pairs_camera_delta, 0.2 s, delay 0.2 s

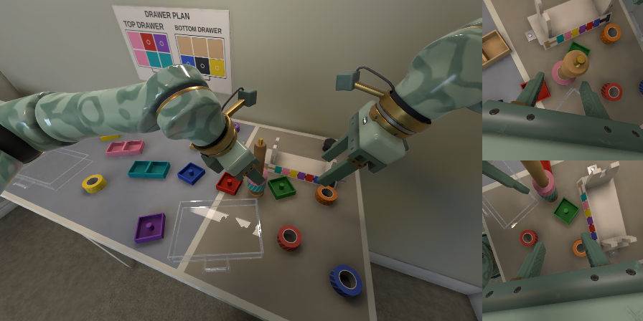R 167 12 354, -36 55 75, 41 -63 66, 61. L 18 18 396, 43 42 80, 53 60 -60, 61. Base. Head 8 45. Camera 389, 0 -71 -70

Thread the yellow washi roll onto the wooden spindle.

R: position x=+0 y=+0 z=+0 | L: position x=-95 y=-6 z=-15 rotation rx=-1.1 ry=-7.8 rz=-7.0 | base forward=+0 left=+0 turn_left=+0.0
